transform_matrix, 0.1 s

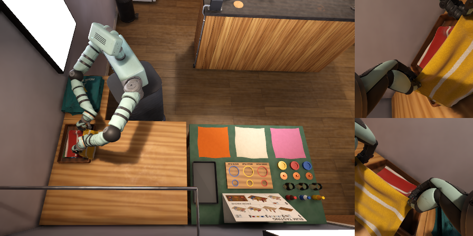R 472 147 131, 13 21 -97, 85 -53 0, 0, tips 14 37 102, 18 48 104, 4 49 104. L 557 287 129, 13 21 -97, -85 52 0, 1, tips 14 -35 103, 18 -48 105, 4 -49 105. Base. Camera 181 850 1495, -23 -29 -93, -84 53 4
right matrix: 0.514 0.848 0.131 0.472 0.822 -0.530 0.208 0.147 0.246 0.001 -0.969 0.131; gripper: 0.000; thumb: 0.014 0.037 0.102; index: 0.018 0.048 0.104; middle: 0.004 0.049 0.104
left matrix: -0.509 -0.852 0.125 0.557 -0.825 0.524 0.209 0.287 -0.244 0.003 -0.970 0.129; gripper: 0.001; thumb: 0.014 -0.035 0.103; index: 0.018 -0.048 0.105; middle: 0.004 -0.049 0.105
base: 0.000 0.000 0.000

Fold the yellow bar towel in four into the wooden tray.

right matrix: 0.514 0.848 0.132 0.485 0.822 -0.530 0.207 0.136 0.246 0.002 -0.969 0.128; thumb: 0.014 0.045 0.099; index: 0.017 0.041 0.101; middle: 0.004 0.045 0.103
left matrix: -0.509 -0.851 0.128 0.570 -0.825 0.525 0.209 0.276 -0.245 0.001 -0.969 0.127; gripper: 0.000; thumb: 0.015 -0.046 0.099; index: 0.017 -0.039 0.101; middle: 0.004 -0.045 0.103
base: 0.000 0.000 -0.001
